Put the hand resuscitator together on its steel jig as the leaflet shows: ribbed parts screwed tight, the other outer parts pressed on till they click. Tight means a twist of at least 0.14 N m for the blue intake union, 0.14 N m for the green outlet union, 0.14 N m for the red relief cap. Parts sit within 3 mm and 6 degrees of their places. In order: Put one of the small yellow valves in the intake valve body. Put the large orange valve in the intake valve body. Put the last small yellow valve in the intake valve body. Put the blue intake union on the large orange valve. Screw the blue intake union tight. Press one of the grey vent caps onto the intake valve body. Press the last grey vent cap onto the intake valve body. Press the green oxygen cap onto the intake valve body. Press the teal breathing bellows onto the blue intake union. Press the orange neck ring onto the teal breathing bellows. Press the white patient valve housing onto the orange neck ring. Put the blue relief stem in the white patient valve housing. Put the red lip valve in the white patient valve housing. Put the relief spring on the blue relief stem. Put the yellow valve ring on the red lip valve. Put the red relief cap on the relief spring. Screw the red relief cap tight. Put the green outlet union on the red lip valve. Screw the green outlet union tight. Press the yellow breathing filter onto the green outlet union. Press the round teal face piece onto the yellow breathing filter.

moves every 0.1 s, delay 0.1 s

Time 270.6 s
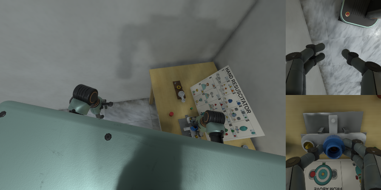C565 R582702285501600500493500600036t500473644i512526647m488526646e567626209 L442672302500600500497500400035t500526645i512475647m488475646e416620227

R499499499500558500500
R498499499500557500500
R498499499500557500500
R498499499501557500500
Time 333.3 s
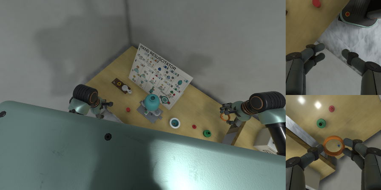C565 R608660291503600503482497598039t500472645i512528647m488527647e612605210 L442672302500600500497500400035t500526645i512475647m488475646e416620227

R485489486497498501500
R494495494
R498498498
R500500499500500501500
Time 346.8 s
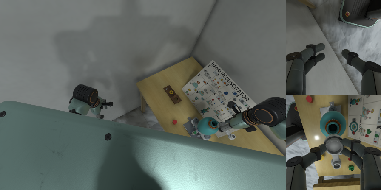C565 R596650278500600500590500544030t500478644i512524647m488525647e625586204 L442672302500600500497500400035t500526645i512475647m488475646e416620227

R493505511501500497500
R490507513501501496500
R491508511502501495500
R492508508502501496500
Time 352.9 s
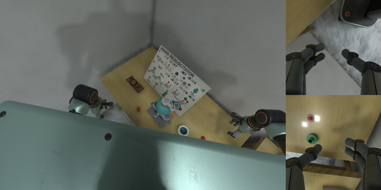C565 R624680280500600500561500579048t500467646i512532647m488532647e615599205 L442672302500600500497500400035t500526645i512475647m488475646e415620227

R507503501500498500500t500502500i500498500m500498500
R518508501500496499500t500510500i500489500m500489500
R527513501500493499500t500512500i500487500m500488500
R533517501500491499500t500512500i500487500m500487500
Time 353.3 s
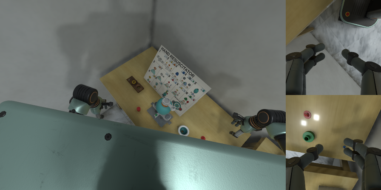C565 R630683280501600500558499582037t500472646i512527647m488527647e616600206 L442672302500600500497500400035t500526645i512475647m488475646e416620227

R536519499500490500500t500504499i500496499m500497499
R536520497500490500500t500513496i500490497m500490497
R535520494501489499500t500502499i500497499m500498499
R531519493501489499500t500511496i500491497m500490497
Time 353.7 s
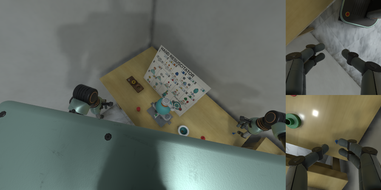C565 R645691280500600500545500589014t500485644i512516646m488516645e614603212 L442672302500600500497500400035t500526645i512475647m488475646e416620227

R527518491500489500500t500498502i500500501m500500501
R522517491499490500500t500503500i500497500m500497500
R512512494t500511496i500491497m500492497
R503507498500498499500t500500501i500500501m500500501
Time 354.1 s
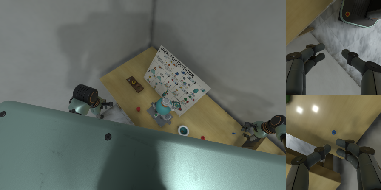C565 R656699277500600500531500595008t500487644i512512645m488513645e614605219 L442672302500600500497500400035t500526645i512475647m488475646e415620227

R500503499t500494503i500505502m500504502
Rm500506503
Ri500504501
hold
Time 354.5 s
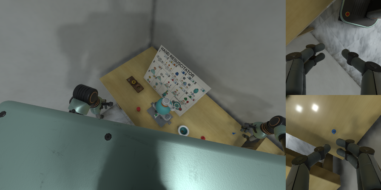C565 R657701277500600500530500595012t500485645i512514646m488514646e613606221 L442672302500600500497500400035t500526645i512475647m488475646e416620227

R499500500
R497507501
R495515502
R494519503
R496519502500500501500
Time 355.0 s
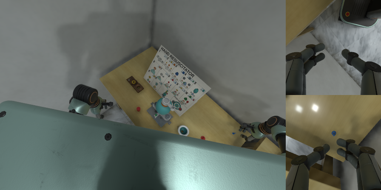C565 R656704277500600500531500595014t500484646i512515647m488515647e611608223 L442672302500600500497500400035t500526645i512475647m488475646e416620227

R497518501
R498516500
R499512499
R499507499
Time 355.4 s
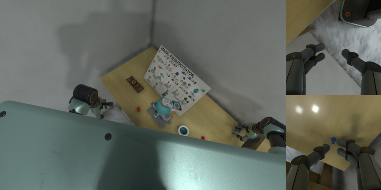C565 R654713278499600500531501595014t500484646i512515647m488515647e608611230 L442672302500600500497500400035t500526645i512475647m488475647e416620227

hold
hold
R500499500
hold
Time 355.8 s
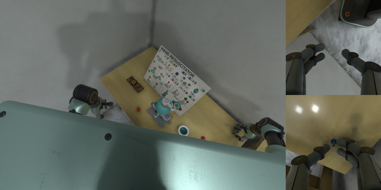C565 R654715278499600500531500595014t500484646i512515647m488515647e607611233 L442672302500600500497500400035t500526645i512475647m488475646e416620227

hold
Rt500505500i500496500m500496500
Rt500506500i500495500m500495500
Rt500506500i500495500m500495500
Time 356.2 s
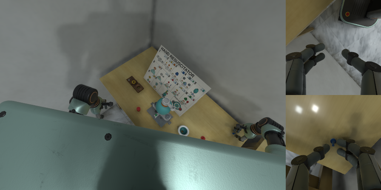C565 R655715278499600500531500595013t500485646i512514647m488514647e607611233 L442672302500600500497500400035t500526645i512475647m488475646e416620227

Rt500506500i500495500m500495500
Rt500506500i500495500m500495500
Ri500495500m500495500
Rt500502499i500498499m500499499
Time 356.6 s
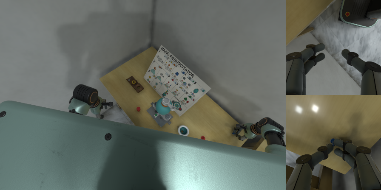C565 R655715278499600500531500595000t500492646i512509647m488508647e607611233 L442672302500600500497500400035t500526645i512475647m488475646e416620227

Rt500505497i500496497m500498498
R500497499t500506496i500495497m500497498
R503490499501501499500
R507482500t500505498i500493498m500497499
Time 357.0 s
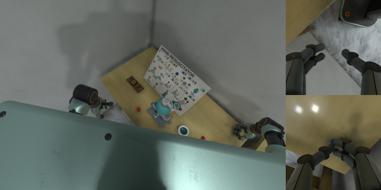C565 R655715278499600500531500595000t500494645i512508646m488505645e607611233 L442672302500600500497500400035t500526645i512475647m488475646e416620227

R507472501501501499500
R505464504
R498459507501499501500
R491456511501497502500
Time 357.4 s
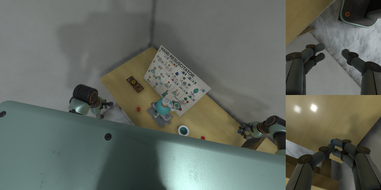C565 R657704279501600501532499595000t500494645i512508647m488504645e611608225 L442672302500600500497500400035t500526645i512475647m488475646e416620227

R485455515500495502500
R482455519500494502500
R480458522500493502500
R480459524500492502500
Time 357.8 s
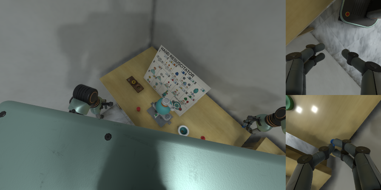C565 R652685285499600502526499597000t500494645i512508647m488504645e617601218 L442672302500600500497500400035t500526645i512475647m488475646e416620227

R481458525500492502500
R481457523500492501500
R481455521500491500500
R481454519500491500500
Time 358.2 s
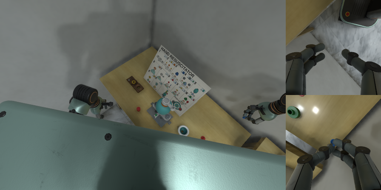C565 R644668295497600501515499599000t500494645i512508647m488504645e620598220 L442672302500600500497500400035t500526645i512475647m488475646e416620227

R482456515500491499500
R483458511499491498500
R485464507499493498500
R488473504499495499500
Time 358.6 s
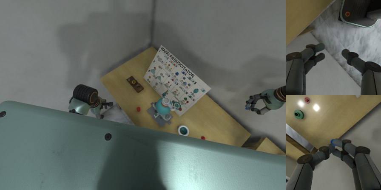C565 R637650302499600501501499600000t500494645i512508647m488504645e623595224 L442672302500600500497500400035t500526645i512475647m488475646e416620227

R493484501500497499500
hold
hold
hold
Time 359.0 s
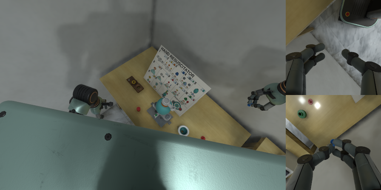C565 R634643303500600500496500600000t500494645i512508647m488504645e624594225 L442672302500600500497500400035t500526645i512475647m488475646e416620227

R499499500
hold
B495504507
B485510520
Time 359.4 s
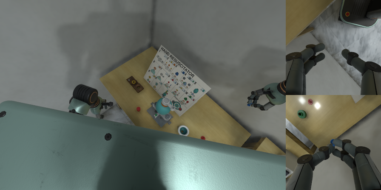C565 R634643304500600500496500600000t500494645i512508647m488504645e623594225 L442672302500600500497500400035t500526645i512475647m488475647e416620227

B473517534
B463522547
B456527556
B449530565
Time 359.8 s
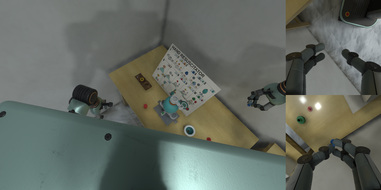C566 R633643303500600500496500600000t500494645i512508647m488504645e622593223 L441672301499600500497500400035t500526645i512475647m488475646e413620225

B445532569
B444532572
Rt500504498i500493496 B445532571
B447531568
